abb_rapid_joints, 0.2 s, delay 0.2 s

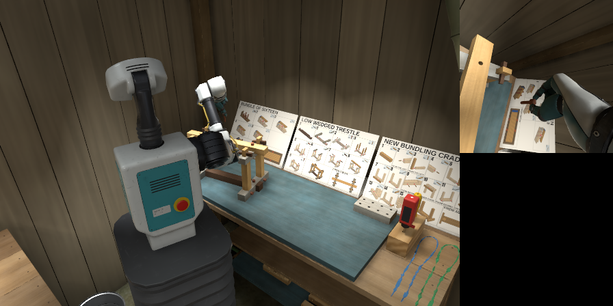R joints 50 28 89 7 -96 -19, 572 -483 349, 3 -42 -90, 100 0 4, 2, tips 15 35 124, 16 61 125, 7 44 64, -10 43 56, -22 41 51. Torso joints 421. Base. Camera -876 151 960, 81 -36 -47, -44 -90 -7
MoveAbsJ [50.0,27.7,88.7,7.5,-96.0,-18.6], vmax, fine, tool0;
g_MoveTo 2.2;
Set_thumb [15.1,35.5,123.9];
Set_index [16.0,60.9,124.9];
Set_middle [6.9,44.4,63.7];
Set_ring [-9.8,42.7,56.4];
Set_little [-21.5,41.3,51.3];
Set_torso [421.3];
Set_base [0.0,0.0,0.0];

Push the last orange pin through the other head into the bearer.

MoveAbsJ [50.5,21.2,90.7,1.2,-97.3,-18.7], vmax, fine, tool0;
g_MoveTo 0.0;
Set_thumb [15.0,41.9,122.4];
Set_index [16.8,54.7,123.0];
Set_middle [6.9,44.5,63.7];
Set_ring [-9.9,42.4,56.6];
Set_little [-21.1,41.3,51.5];
Set_base [-0.2,-0.1,0.0];
